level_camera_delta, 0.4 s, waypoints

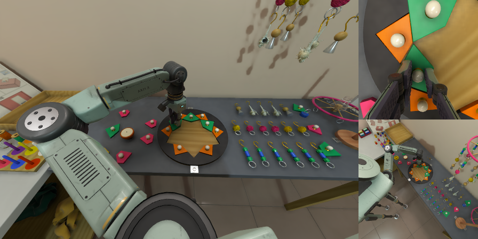R -16 429 420, 0 100 0, 65 0 -76, 20. Base. Head -13 45. Camera 462, 0 70 71, 100 0 0

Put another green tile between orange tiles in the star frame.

R500494500500500500511 B499500500
